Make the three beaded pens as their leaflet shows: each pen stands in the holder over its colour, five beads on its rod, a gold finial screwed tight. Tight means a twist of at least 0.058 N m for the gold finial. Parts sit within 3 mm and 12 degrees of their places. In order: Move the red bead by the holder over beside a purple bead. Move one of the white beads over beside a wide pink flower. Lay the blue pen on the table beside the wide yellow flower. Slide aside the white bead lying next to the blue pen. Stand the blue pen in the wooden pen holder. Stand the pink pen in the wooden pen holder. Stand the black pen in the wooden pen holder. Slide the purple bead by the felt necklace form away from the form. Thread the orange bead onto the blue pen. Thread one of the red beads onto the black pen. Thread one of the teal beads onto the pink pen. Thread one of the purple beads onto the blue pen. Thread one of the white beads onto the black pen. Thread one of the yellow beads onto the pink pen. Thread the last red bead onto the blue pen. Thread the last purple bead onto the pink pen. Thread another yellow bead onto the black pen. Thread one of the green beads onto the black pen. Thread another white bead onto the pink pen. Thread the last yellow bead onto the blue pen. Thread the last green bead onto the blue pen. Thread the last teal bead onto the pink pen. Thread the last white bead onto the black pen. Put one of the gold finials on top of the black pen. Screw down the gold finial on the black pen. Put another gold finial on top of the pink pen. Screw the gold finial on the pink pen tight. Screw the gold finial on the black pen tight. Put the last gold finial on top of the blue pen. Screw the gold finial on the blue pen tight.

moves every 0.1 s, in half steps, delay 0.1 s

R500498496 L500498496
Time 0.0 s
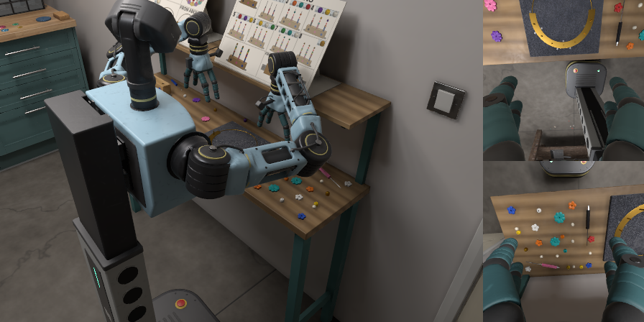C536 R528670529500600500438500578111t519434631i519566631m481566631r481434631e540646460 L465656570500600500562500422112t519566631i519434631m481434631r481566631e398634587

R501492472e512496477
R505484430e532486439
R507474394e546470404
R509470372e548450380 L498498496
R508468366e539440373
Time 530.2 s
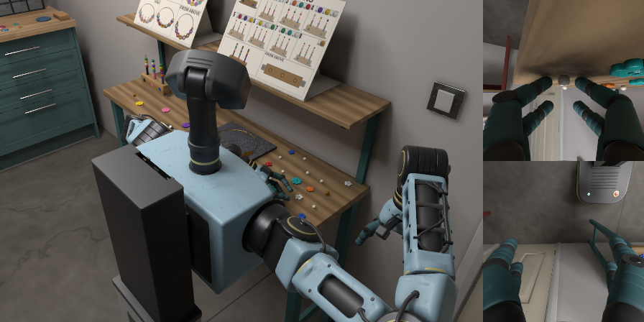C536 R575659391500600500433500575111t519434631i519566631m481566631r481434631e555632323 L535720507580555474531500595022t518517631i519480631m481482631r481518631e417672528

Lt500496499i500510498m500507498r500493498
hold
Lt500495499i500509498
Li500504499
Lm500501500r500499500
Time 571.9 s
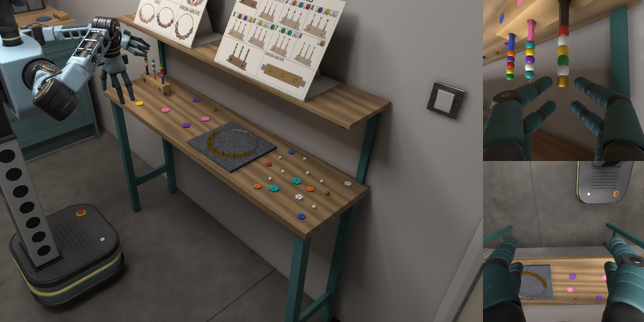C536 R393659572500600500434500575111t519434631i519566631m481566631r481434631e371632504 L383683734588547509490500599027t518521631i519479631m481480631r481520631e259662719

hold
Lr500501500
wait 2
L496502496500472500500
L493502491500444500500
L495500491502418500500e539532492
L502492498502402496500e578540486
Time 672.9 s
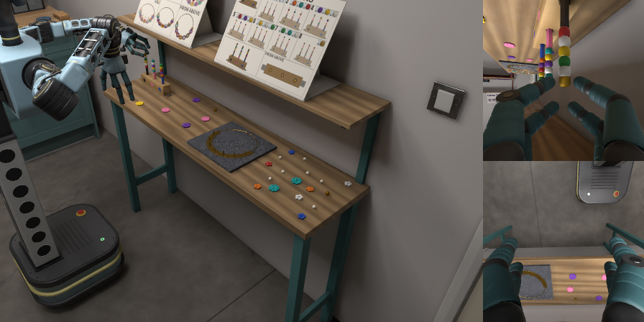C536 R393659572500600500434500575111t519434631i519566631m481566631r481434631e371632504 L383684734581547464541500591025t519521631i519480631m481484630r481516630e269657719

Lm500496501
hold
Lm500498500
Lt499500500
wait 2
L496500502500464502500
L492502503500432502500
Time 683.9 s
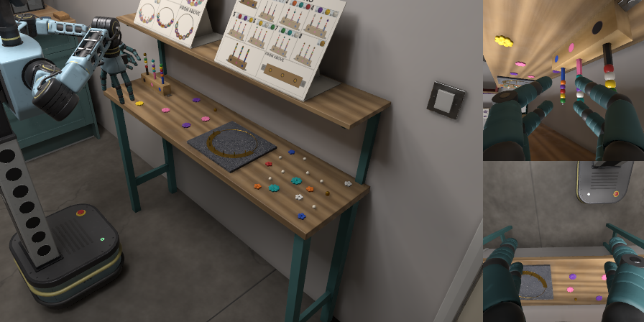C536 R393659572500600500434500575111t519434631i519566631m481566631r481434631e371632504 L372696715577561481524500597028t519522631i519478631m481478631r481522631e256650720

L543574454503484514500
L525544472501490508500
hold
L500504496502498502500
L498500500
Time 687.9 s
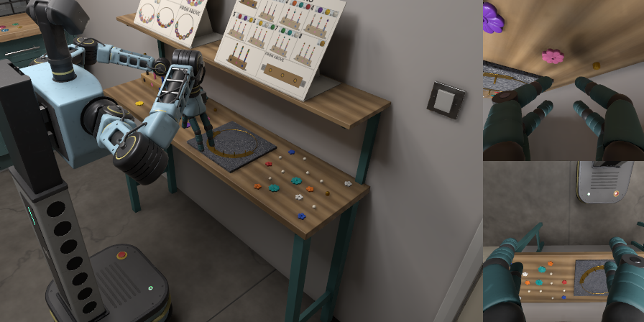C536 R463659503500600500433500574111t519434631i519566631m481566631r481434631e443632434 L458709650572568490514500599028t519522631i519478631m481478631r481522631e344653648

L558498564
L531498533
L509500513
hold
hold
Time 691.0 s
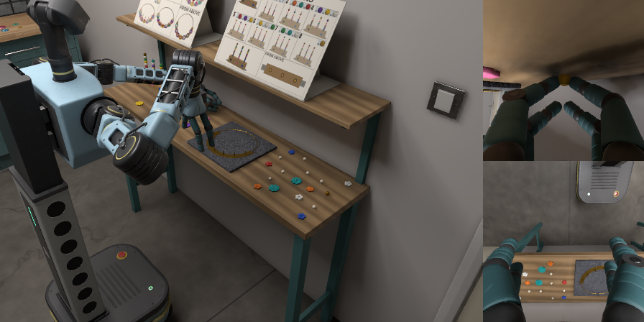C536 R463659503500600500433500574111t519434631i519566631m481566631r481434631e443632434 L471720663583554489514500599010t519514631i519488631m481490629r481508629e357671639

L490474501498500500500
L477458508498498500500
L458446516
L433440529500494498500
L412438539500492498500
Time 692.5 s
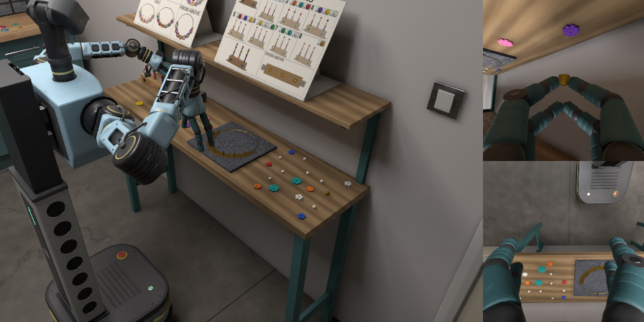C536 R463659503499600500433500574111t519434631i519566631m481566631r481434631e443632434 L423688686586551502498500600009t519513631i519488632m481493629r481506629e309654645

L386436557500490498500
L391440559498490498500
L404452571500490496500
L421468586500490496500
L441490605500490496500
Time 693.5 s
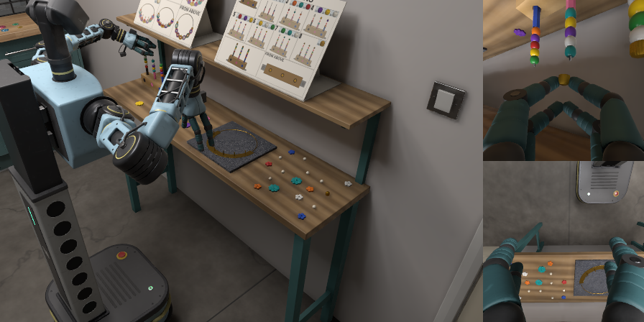C536 R463659503500600500433500574111t519434631i519566631m481566631r481434631e443632435 L394677722587547512485501599009t519513631i519488632m481493629r481506629e312653646

L496502516502496500500
hold
hold
hold
hold
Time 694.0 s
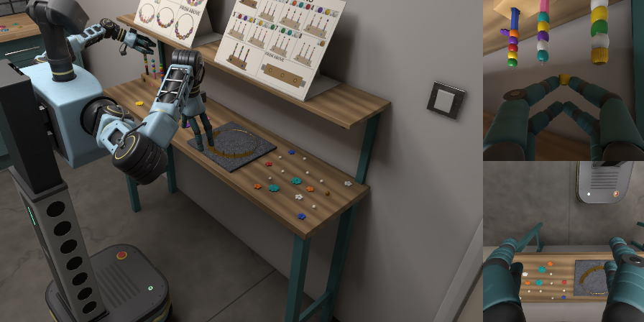C536 R463659503500600500433500574111t519434631i519566631m481566631r481434631e443632434 L392679728587547515483501599009t519513631i519488631m481493629r481506629e318654648

hold
L498498496
L501498494
hold
hold
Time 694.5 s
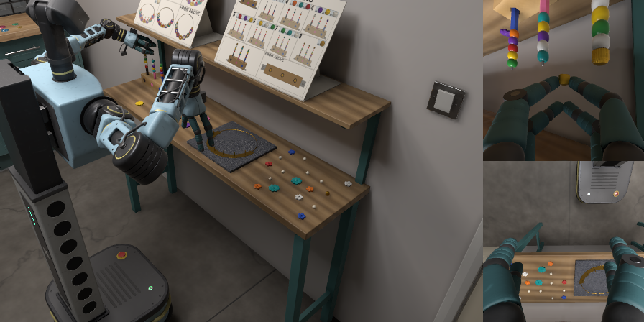C536 R463659503500600500433500574111t519434631i519566631m481566631r481434631e443632434 L393679728587547515483501598009t519513631i519488631m481493629r481506629e318654648

hold
L501500490500484504500e457488490
L502502480499468506500
L503504470499456508500
L503506466497452508500
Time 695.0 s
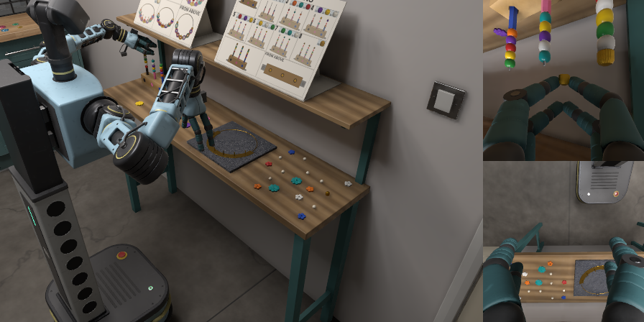C536 R463659503499600500433500574111t519434631i519566631m481566631r481434631e443632435 L393679727584550524472500596009t519513631i519488631m481493629r481506629e313652647

L505504466497452508500
L509504471495456508500
L506500479498468504500
hold
L501498494t500497498i500507497m500499500r500501500
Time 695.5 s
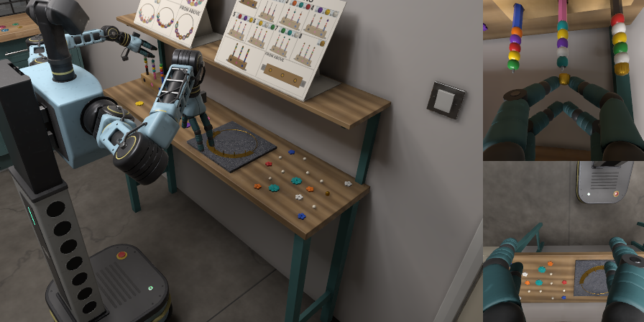C536 R463659503500600500433500574111t519434631i519566631m481566631r481434631e443632435 L394680722570554546445500584009t519513631i519488631m481493629r481506629e301649642

Li500506497
hold
Lt500497499
Li500506498
hold
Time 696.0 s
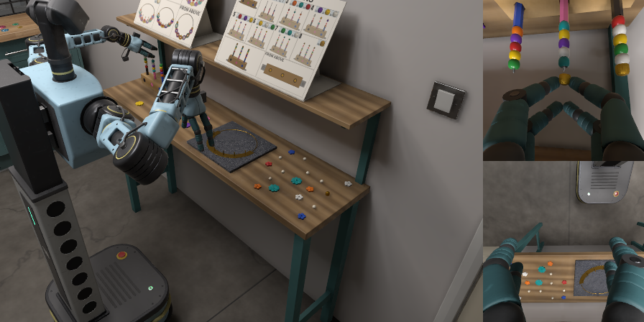C536 R463659503500600500433500574111t519434631i519566631m481566631r481434631e443632435 L394680722569554547444500583009t519514631i519488631m481492629r481507629e301649642

L498500498
L500504498
L500506498498500500500
L500508498
L500506498
hold
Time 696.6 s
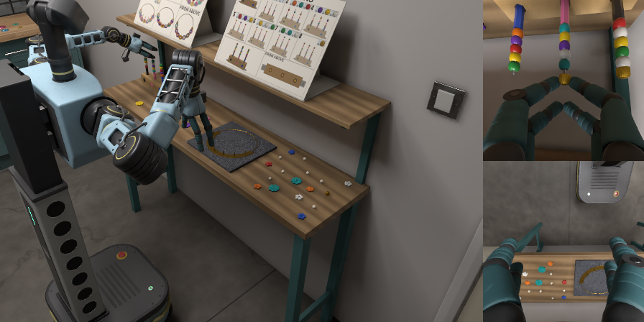C536 R463659503500600500433500574111t519434631i519566631m481566631r481434631e443632435 L394681722569555547444501583009t519514631i519489631m481492629r481507629e301649642

L498502496
L498502498
hold
hold
Lt500496499r500499500
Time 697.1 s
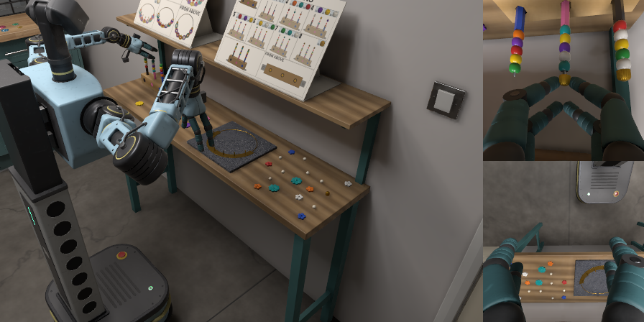C536 R463659503500600500433500574111t519434631i519566631m481566631r481434631e443632435 L394682721570555547444501583009t518514631i519489631m481492629r481507629e301649642

Lt500495499i500507497m500501500r500498500
L500500498t500494498i500509496m500503499r500497499
L500492500
L498484502502500500500
L495480508
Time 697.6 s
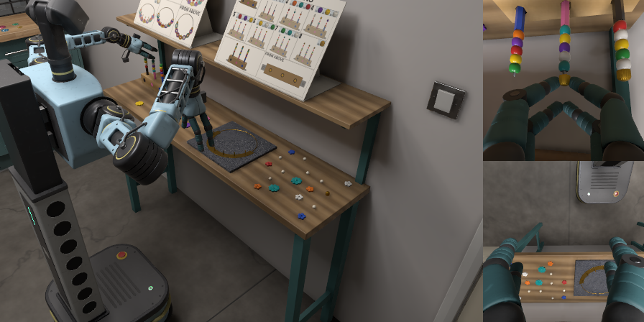C536 R463659503500600500433500574111t519434631i519566631m481566631r481434631e443632435 L394682721569555547444501583009t518513631i519489631m481492629r481506629e301649642

L489480513
L481486524
L474492534
L472496539
L470498539
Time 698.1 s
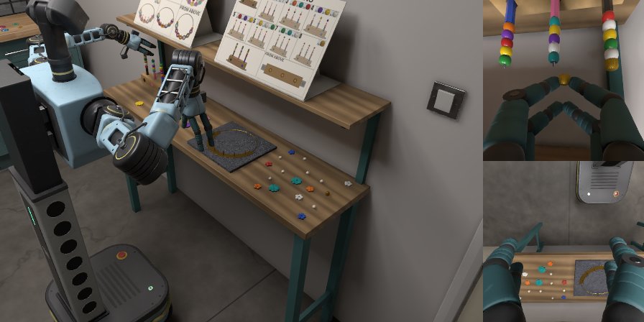C536 R463659503500600500433500574111t519434631i519566631m481566631r481434631e443632435 L392679725569554547444500583009t518513631i519489631m481492629r481506629e302649643

L477498528
hold
Lt500497499i500506498m500500501r500501500
Li500505498m500499500
hold
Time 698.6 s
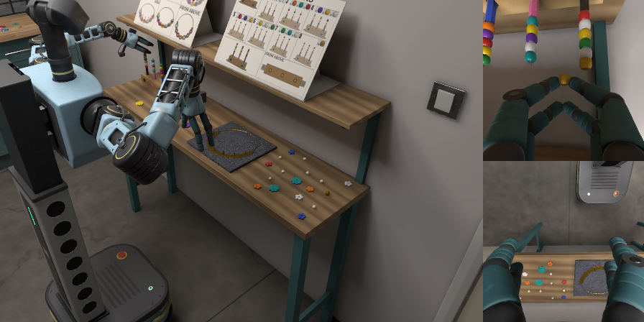C536 R463659503500600500433500574111t519434631i519566631m481566631r481434631e443632435 L388679731570554547444500583009t518513631i519489631m481492629r481507629e304649644

hold
L524506464
L543510434
L543510434
L527504456
hold
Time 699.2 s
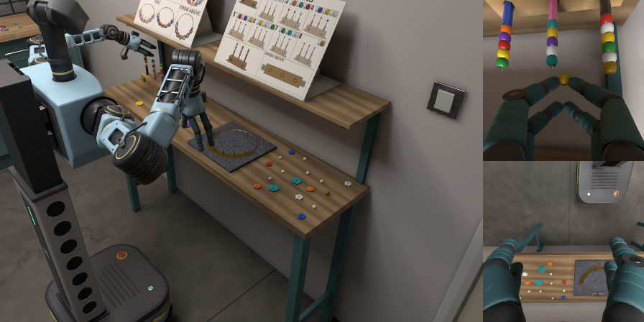C536 R463659503500600500433500574111t519434631i519566631m481566631r481434631e443632435 L393680724569554548444500583009t518513631i519488631m481491629r481507629e301649643

L503500494498502500500
hold
hold
hold
hold
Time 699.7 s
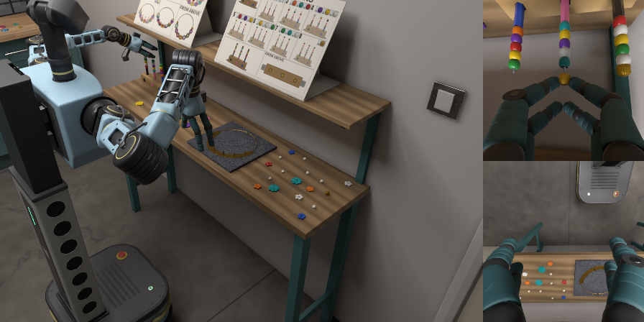C536 R463659503500600500433500574111t519434631i519566631m481566631r481434631e443632435 L394681722570555547444501583009t518513631i519488631m481491629r481507629e301649642

L498502498
L498504496
L496508496
L496508496
hold
hold
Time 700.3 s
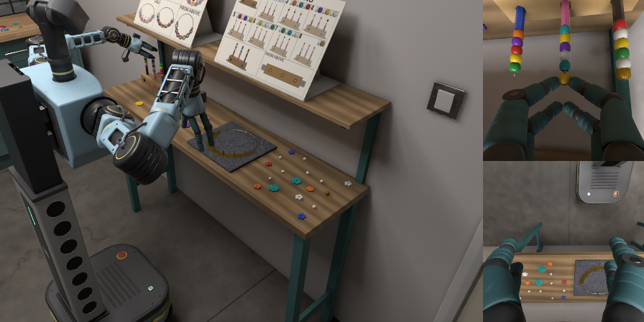C536 R463659503500600500433500574111t519434631i519566631m481566631r481434631e443632435 L394682721570555547444501583009t518513631i519488631m481491629r481507629e301649642

hold
L500500500
Lt500496499i499507498m500501500r500499500
Lm500502500
Lt500495498i499508497r500498499
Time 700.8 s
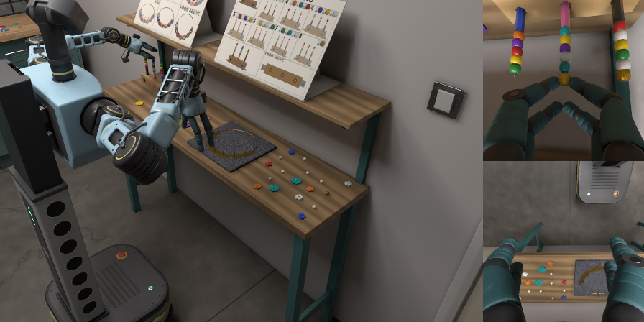C536 R463659503500600500433500574111t519434631i519566631m481566631r481434631e443632435 L394682721570555547444500583009t518513631i519488631m481491629r481507629e301649642

Lt500494498i499509497m500503499r500497499
L500496500i499509497
L500488500502498500500t501495498i499509496
L496482504i499509496
L491478511
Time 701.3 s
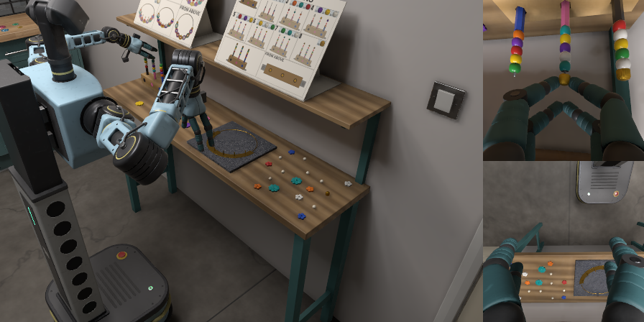C536 R463659503500600500433500574111t519434631i519566631m481566631r481434631e443632435 L394682721569555547444500583009t518513631i519488631m481492629r481506629e301649642

L484482518500500498500t500497499i499506498m500499500r500501500
L479488528i499505498
L474494538i499505498
L470498541i499505498
L472498535i499506498
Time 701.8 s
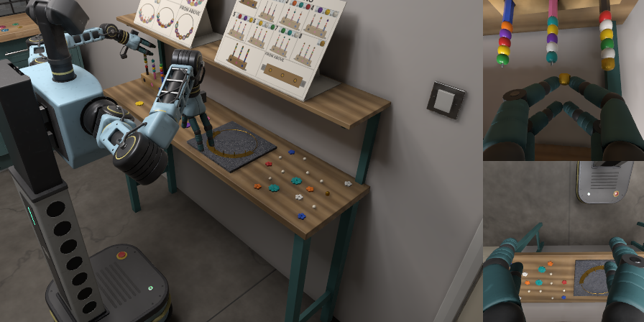C536 R463659503500600500433500574111t519434631i519566631m481566631r481434631e443632435 L391679726570554547444500583009t519514631i519488631m481491629r481507629e302649643

L482498522
hold
hold
hold
hold
L524506462
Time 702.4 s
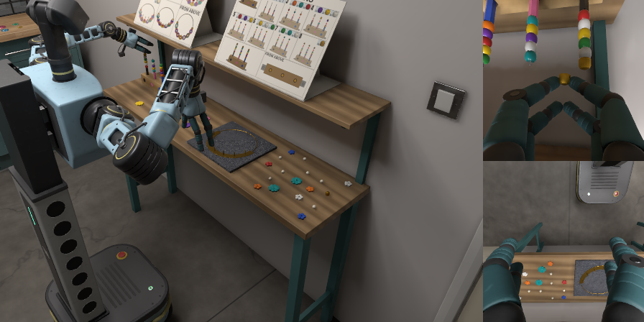C536 R463659503500600500433500574111t519434631i519566631m481566631r481434631e443632435 L388679731570554547444500583009t519514631i519488631m481491629r481507629e304649643

L545512432500500502500
L545510432
L527504456
hold
hold
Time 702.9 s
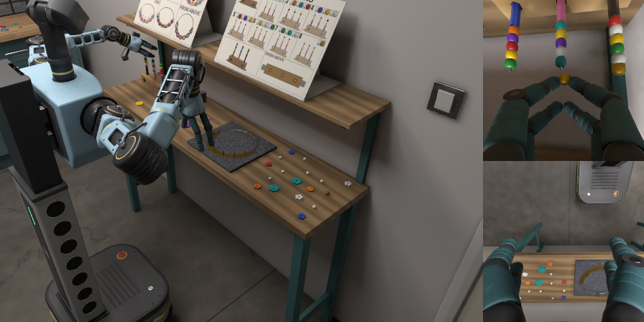C536 R463659503500600500433500574111t519434631i519566631m481566631r481434631e443632435 L394680722569555548443500582009t519513631i519488631m481491629r481507629e301649642

hold
hold
hold
L498502498
L500504500
L500508500
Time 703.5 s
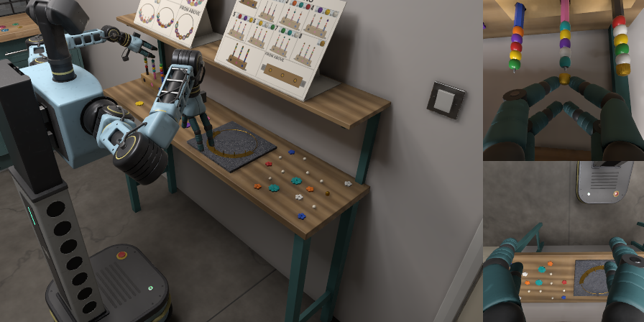C536 R463659503500600500433500574111t519434631i519566631m481566631r481434631e443632435 L394681721569555547444500583009t519513631i519488631m481491629r481507629e301649642

L500508498
hold
L498502498
hold
hold
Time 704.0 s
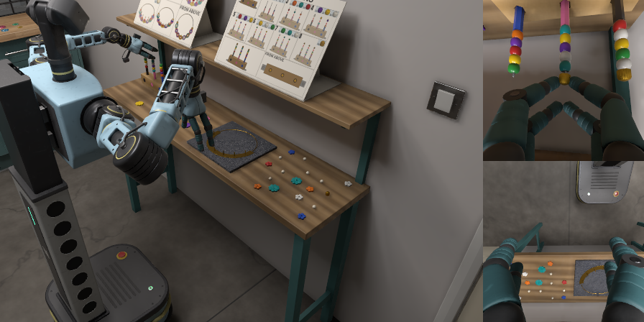C536 R463659503500600500433500574111t519434631i519566631m481566631r481434631e443632435 L394682722569555547444500583009t519513631i519488631m481491629r481507629e301649642

hold
L498500498500502498500
L496500496
hold
L496500496500502500500
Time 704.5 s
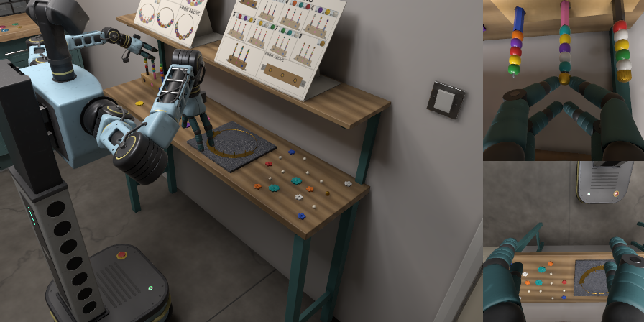C536 R463659503500600500433500574111t519434631i519566631m481566631r481434631e443632435 L394682722570554547444500583009t519514631i519488631m481491629r481507629e301649642

L498500498500514500500
L498500500500528500500
L498498500500538500500
L498498500500544500500
L498496500500544500500
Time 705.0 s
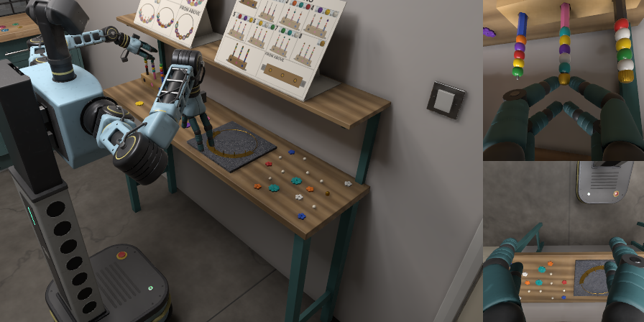C536 R463659503500600500433500574111t519434631i519566631m481566631r481434631e443632435 L394683721576555535457501590009t519514631i519488631m481491629r481507629e304651643

L500498500500544498500
L500498498500532498500
Lt500498499i500505498
Lt500499500i500502499
Lt500501500i500499500m500499500r500501500
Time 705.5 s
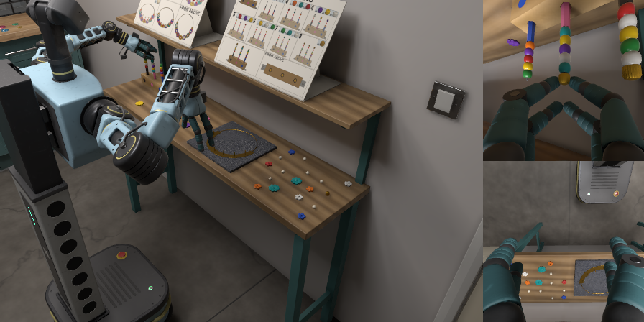C536 R463659503500600500433500574111t519434631i519566631m481566631r481434631e443632435 L394683721582554517479501598009t519514631i519488631m481491629r481507629e310652646

L498496498t500503500i500497500m500496500r500504500
Lt500505500i500495500m500494500r500506500
Lt500507500i500492500m500491501r500510501
Lt500504500m500492502r500509502
Lr500507502
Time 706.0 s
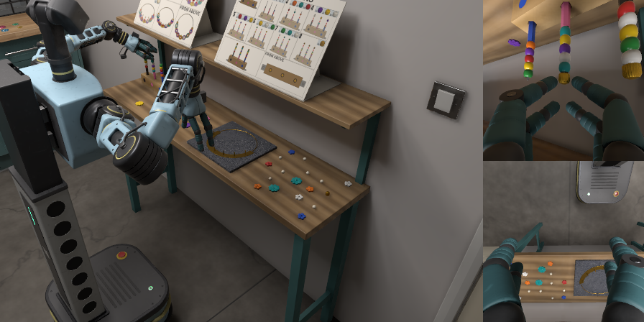C536 R463659503500600500433500574111t519434631i519566631m481566631r481434631e443632435 L394682721582554516480501598022t519520631i519482631m481485630r481514630e310652646

Lm500496501r500505501
hold
hold
L496502498504476496500
L492506495507452493500
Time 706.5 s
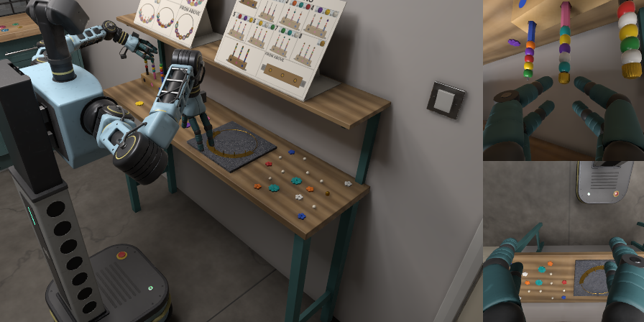C536 R463659503500600500433500574111t519434631i519566631m481566631r481434631e443632435 L394682721582554517479501598026t519521631i519479631m481480631r481521631e310652646

L489508493507434489500
L491504489507430487500
L497500486505436488500
L505498486503440490500
L507494491503442494500
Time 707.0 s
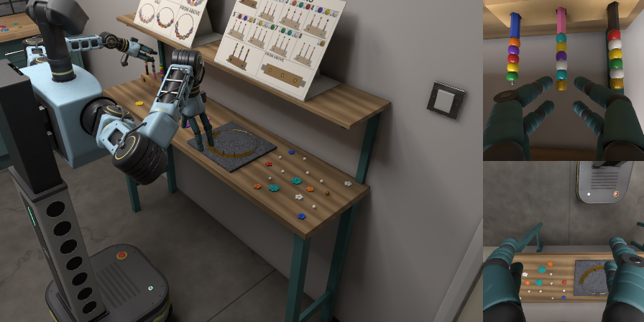C536 R463659503500600500433500574111t519434631i519566631m481566631r481434631e443632435 L392684721569549553439499579026t519521631i519479631m481479631r481521631e298650641

L504492496502440496500
L504492502502424498500
L505494509504400498500t500498500i500503500m500502500r500498500
L505492507504408498500t500495500i500506500m500505500r500495500e595514538
L504490502504438498500e570508525
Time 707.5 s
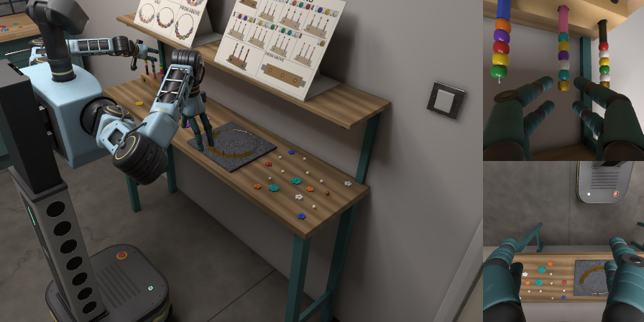C536 R463659503500600500433500574111t519434631i519566631m481566631r481434631e443632435 L393685721534549580408500539024t519520631i519480631m481480631r481520631e303651643

L498492500504470498500t500495500i500506500m500505500r500495500
Lt500495500i500506500m500505500r500495500
Lt500495500i500506500m500505500r500495500
Lt499500500i500501500m500505500r500495500
L498500500500524502500t500498499i500505498m500502499r500498499
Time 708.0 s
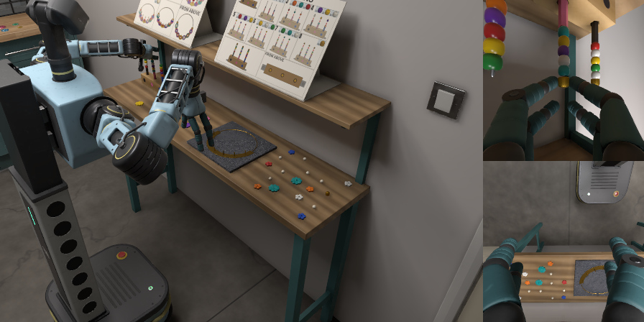C536 R463659503500600500433500574111t519434631i519566631m481566631r481434631e443632434 L393683722519546587402500521011t519513632i519486632m481488631r481513631e311652646

L496502498498558502500t500494497i500510495m500506497r500494497
L492500495498580500500t500491496i500514493m500510495r500490495
L490500495498586500500
L492498499500582498500t500492497
L494496503500576498500i500513495
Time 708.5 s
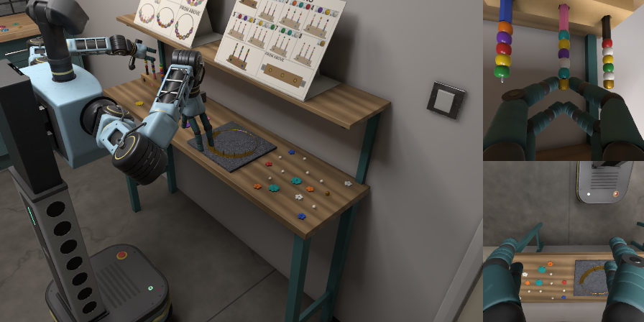C536 R463659503500600500433500574111t519434631i519566631m481566631r481434631e443632434 L393684721551549571419499559008t518512630i519488631m481494628r481506628e301651642

L495494506502568496500
L495492508502562496500
L495492508502566496500
L499494508500578496500
L504492504503586494500t500495498i500510496m500504498r500496498
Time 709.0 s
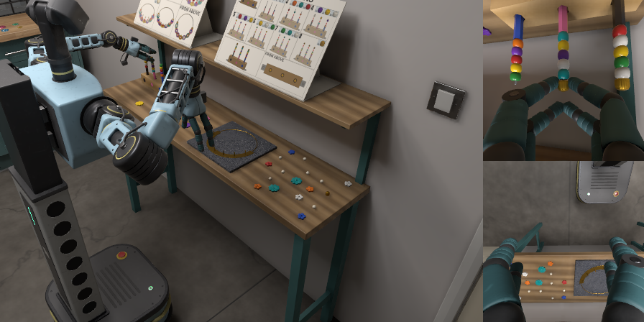C536 R463659503500600500433500574111t519434631i519566631m481566631r481434631e443632435 L393685722580550534461500592008t518512630i519488631m481494628r481506628e302651643

L506490499503568492500t500499500i500503499m500501500r500499500
Lt500501500i500499500m500499500r500501500
Lt500503500i500497500m500496500r500504500
L498494496500504498500t500505500i500494500m500493500r500507500
Lt500508500i500492499m500490501r500510501
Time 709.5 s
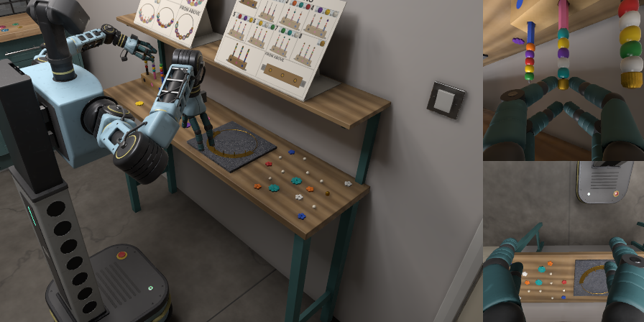C536 R463659503500600500433500574111t519434631i519566631m481566631r481434631e443632434 L394684721588547510489500599015t518515630i519484631m481490628r481510628e313654646

Lt500505501i500494500m500491502r500509502
Li500497500m500493502r500507502
Lt500501500
Lm500497501r500503501
hold
hold
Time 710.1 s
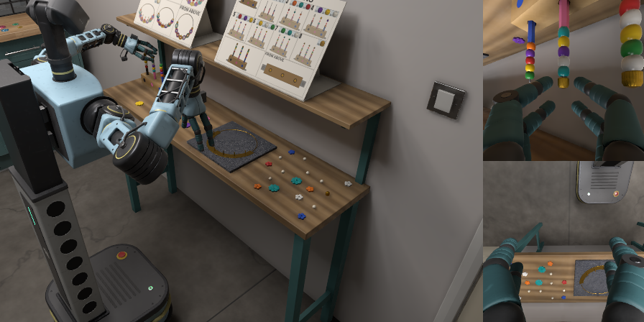C536 R463659503500600500433500574111t519434631i519566631m481566631r481434631e443632434 L394684721588547509489500599026t518521631i519479631m481480631r481520631e313654647

L498498498500494500500
L496498498500466502500m500499500
L494500495500436502500
L495498491500422500500
L497494488502426496500
L503492486502436496500
